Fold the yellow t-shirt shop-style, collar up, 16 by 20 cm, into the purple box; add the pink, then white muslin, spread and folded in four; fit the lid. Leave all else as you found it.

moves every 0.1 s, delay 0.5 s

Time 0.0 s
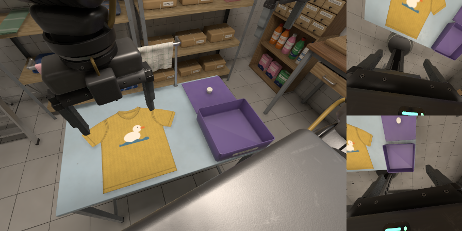C553 R573557367500600500589500545110e601484311 L474561291500600500589500545110e424470250 E473553

hold
R500498500 L500498500
R500492500e500493500 L500493500e500493500
R500484500e500484500 L500485500e500484500
R499477499e500477500 L500477499e500478500
R499473499e498475499 L499473499e500476498
R500473499e498475499 L499473499e500476497
R500474500e499476499 L500474500e500476498
R500477500e500477500 L500477500e500478500
R500478500e500478500 L500478500e500478501
R500480500e501479500 L500480500e500478501
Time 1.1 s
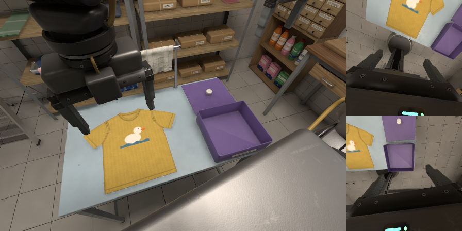C553 R573557367500600500589500545110e600482310 L474560291500600500589500545110e424468250 E473553

R500479500e501478500 L500479500e500478501
R500478500e500478500 L500478500e500478501
R500477499e500478500 L500478499e500478500
R500480499e501479501 L500480499e500479501
R500485500e503482502 L499485500e500480503
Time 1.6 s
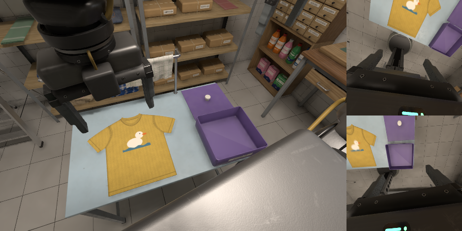C553 R573556367500600500589500545110e600482310 L474559291500600500589500545110e424468249 E473553

R500492500e503489502 L500492500e500488503
hold
hold
hold
hold
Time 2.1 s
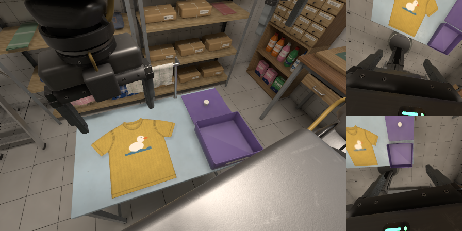C553 R573556367500600500589500545110e600482310 L474560291500600500589500545110e424468250 E473553

hold
E505502
E524511
E547522
E561529
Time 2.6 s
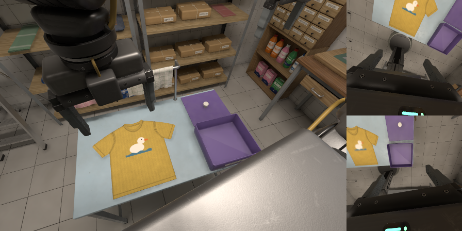C553 R573558367500600500589500545110e601484310 L474561291500600500589500545110e424470250 E473553

E553525
hold
hold
hold
hold
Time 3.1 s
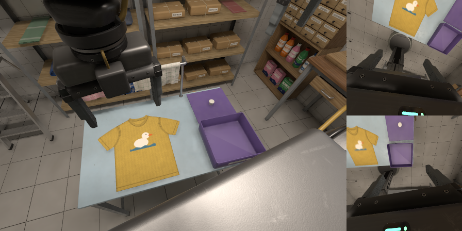C556 R588556359500600500594500535110e609483299 L481560294500600500594500535110e427469259 E479556

hold
hold
hold
hold
L501500500
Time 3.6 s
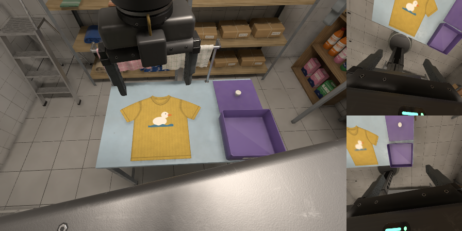C560 R606555345500600500598500520110e618481283 L491559297500600500598500520110e432467271 E488560

L504501499498500499500
L507503499497501498500
L510504499496501496500
L512505498495502495500e497511516
L514505497494502495500e497513520
L517506496493502494500e498516522
L520506496492502493500e498518523
L523506495491502492500e498522526
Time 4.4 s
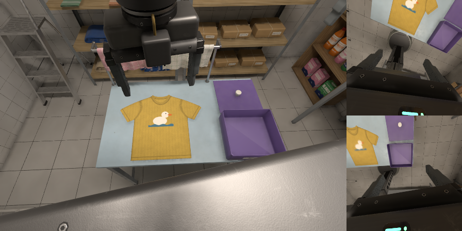C560 R606555345500600500598500520110e618481283 L493560297503600496598498520110e432469273 E488560

L525506494489502491500
L527506494488502490500
L528505493487501489500e497532530
L530502493486501487500e496537532
L531500493485501486500e496541532
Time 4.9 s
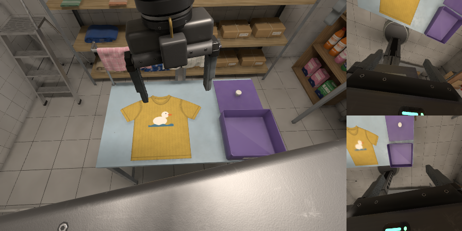C560 R606555345500600500598500520110e618481283 L503563295513598483598490517110e431477284 E488560

L531499494484501486500e498544531
L531497495483500485500e499548530
L531495497483499485500e499552528
L530493498481498484500e500555525
L527493497479498485500e501559522
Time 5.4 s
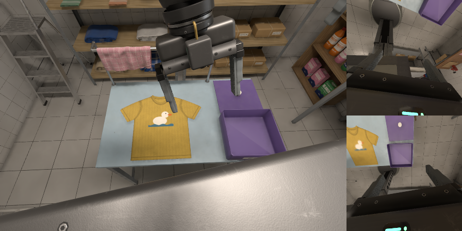C560 R606555345500600500598500520110e618481283 L517564292531587461595474519110e431494299 E488560

L520493490477499486500e500564519
L513493482475501488500
L508492477472502490500
L505489476471503491500
L502486475471501492500
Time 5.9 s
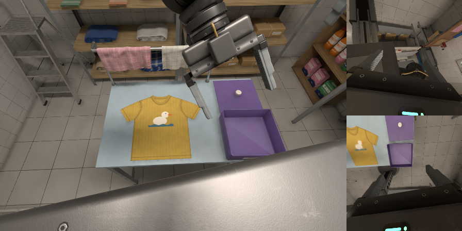C560 R606555345500600500598500520110e618481283 L533562290551559438586459531110e431520313 E488560

L503482479469494493500e490573494
L506479490466484496500e482574488
L508477506465477498500e479568483
L507477521463473499500e479560480
L502478531461473499500e479552478
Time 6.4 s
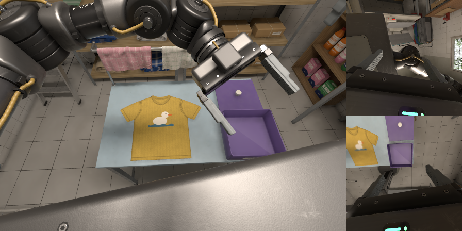C560 R606555345500600500598500520110e618481283 L537557279556515419580464548110e431554317 E488560

L494481538457475499500e480551475
L484484544453477498500e481551471
L476492548451479496500e483548468
L472506555452479496500
L474527565454477500500
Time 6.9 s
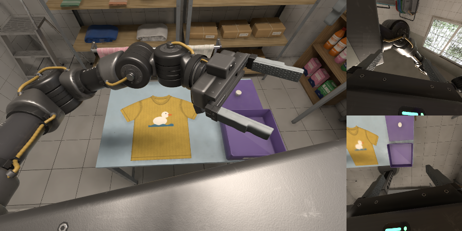C560 R606555345500600500598500520110e619481283 L540546284581470450553503585110e422586309 E488560

L477549573457476505500e494535468
L476566574459475509500e497533469
L472575567461475510500e499530469
L465582557462474510500e499527469
L460584543464475509500e499524469
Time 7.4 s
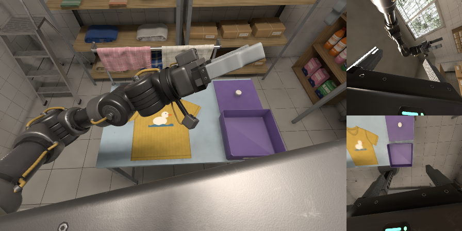C560 R606555345500600500598500520110e618481283 L530546310587454519522570568110e414608294 E488560

L455584530465476508500e499523469
L453582519467477508500e500520471
L453579509468478508500e500518472
L453576500470479508500e501516473
L454570492472480508500
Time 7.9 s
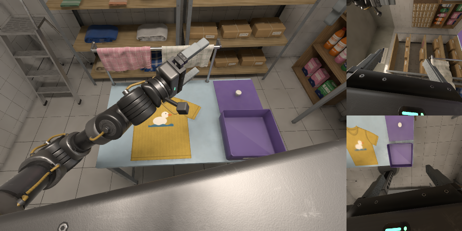C560 R606555345500600500598500520110e618481283 L514584340570498572492599510110e412623278 E488560

L457563486475481507500
L459557481476482507500
L462550479479484507500
L467543477481486507500
L470536477484488506500e499505485
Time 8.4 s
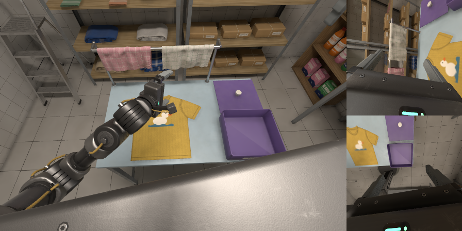C560 R606555345500600500598500520110e618481283 L490622344537548580488588453110e411632263 E488560

L474530478486490505500
L478525480488491505500
L482519482490492504500
L486514486492494503500
L491509490494496502500
